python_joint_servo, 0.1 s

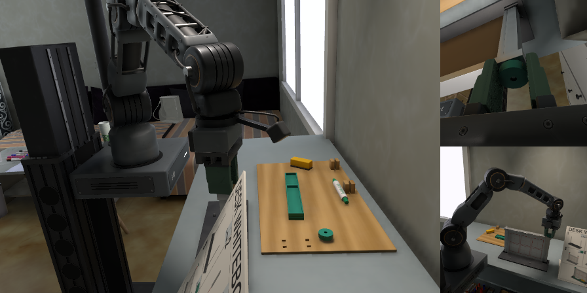R joints 52 32 85 0 63 139, 375 -404 209, 0 0 -100, -18 -98 0, 29. Torso joints 526. Base. Camera 444 -902 446, -13 94 -33, 99 11 -9
arm.servo_j([0.907, 0.555, 1.486, -0.003, 1.101, 2.418])
arm.gripper.move(0.029)
torso.move(0.526)
base.move(0.000, 0.000, 0.000)

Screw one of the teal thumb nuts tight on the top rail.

arm.servo_j([0.907, 0.552, 1.485, -0.002, 1.104, 2.424])
arm.gripper.move(0.026)
